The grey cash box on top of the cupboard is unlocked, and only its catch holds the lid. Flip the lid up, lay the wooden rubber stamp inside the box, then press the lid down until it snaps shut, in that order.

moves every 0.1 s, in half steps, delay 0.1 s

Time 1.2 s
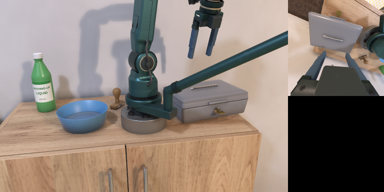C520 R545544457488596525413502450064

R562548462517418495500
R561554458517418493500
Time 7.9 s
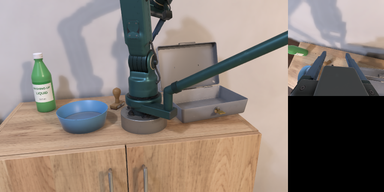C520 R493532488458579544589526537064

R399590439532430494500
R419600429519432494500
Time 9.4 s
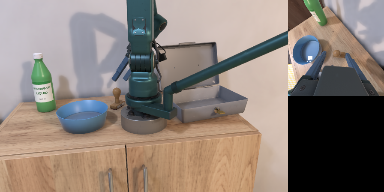C520 R474565469442581507544525586064

R481558500
R481564500
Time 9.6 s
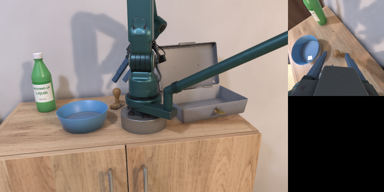C520 R474567469441581507544525586060

R484558498498500499500
R488548498
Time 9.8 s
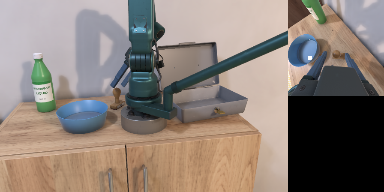C520 R472572469441581507544525586060

R492532497
hold
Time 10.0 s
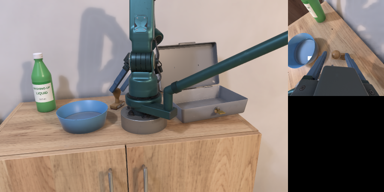C520 R471577469441581506544525586060

R498508499501500498500
hold
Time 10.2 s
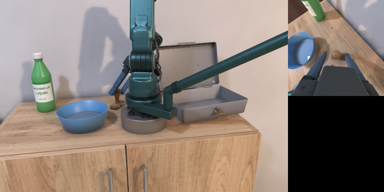C520 R470578469441581506544525586060

hold
hold
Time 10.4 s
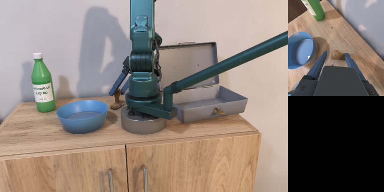C520 R470579469442581506544525586060

R500500500500500500460
R500500500500500500460
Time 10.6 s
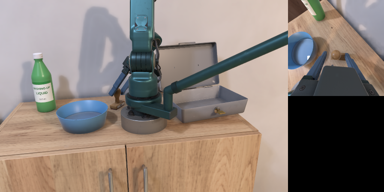C520 R470579469442581506544525586060

R500500500500500500460
R500500500500500500470
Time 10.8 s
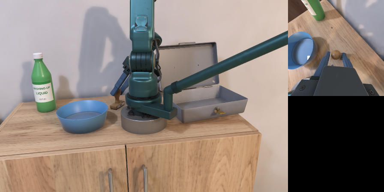C520 R470579469442581506544525586030

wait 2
R498478506499504502500
R497456514496512505500
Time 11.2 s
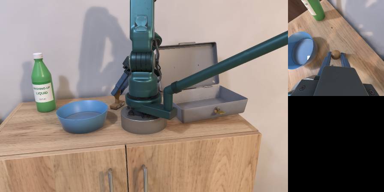C520 R470579469442581506544525586029

R495436526489528507500
R494430536480544508500
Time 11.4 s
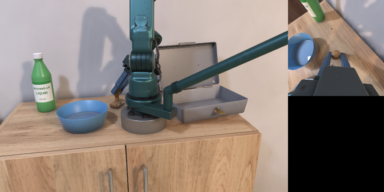C520 R470576469441581507546526585029

R495430545470556506500
R498432548463564504500
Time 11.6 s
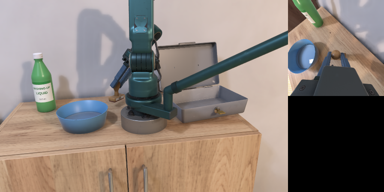C520 R470571472441580510553530579029

R508432543458566498500
R520432534457568491500
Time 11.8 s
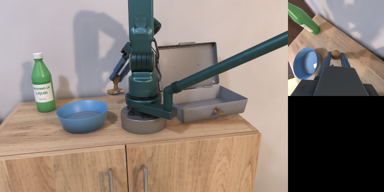C520 R469566476442580512565537567029

R533436520456570487500
R545442503459572485500
